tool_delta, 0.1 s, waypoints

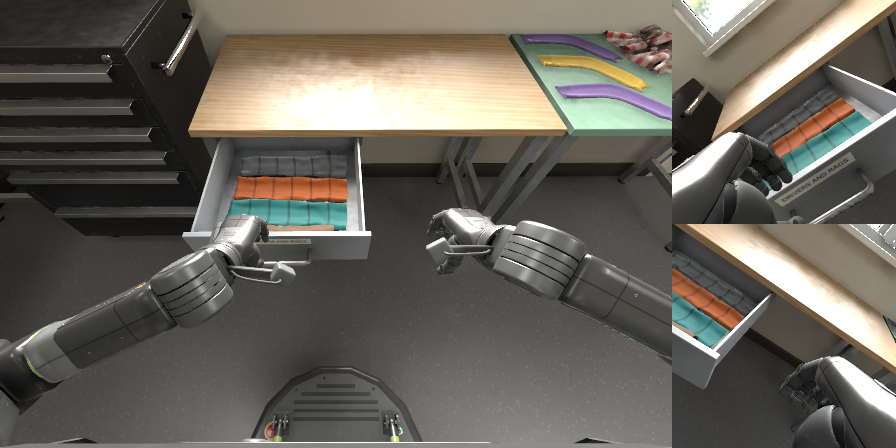R 191 490 266, -11 99 5, 0 -5 100, 63, tips 15 8 124, 21 86 125, 4 86 125, -13 87 122, -28 88 109. L -145 505 274, 5 98 21, 1 21 -98, 34, tips 15 -23 124, 21 -71 125, 4 -72 126, -12 -72 121, -28 -74 109. Base. Head 0 52. Camera 1322, 0 83 55, 100 0 0

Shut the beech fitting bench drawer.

R501500501500500500501t500500500i500500500m500500500r500500500l501500500 L500502506503500500499t500500500i500500500r500500500l500500500 B500500500 E499500
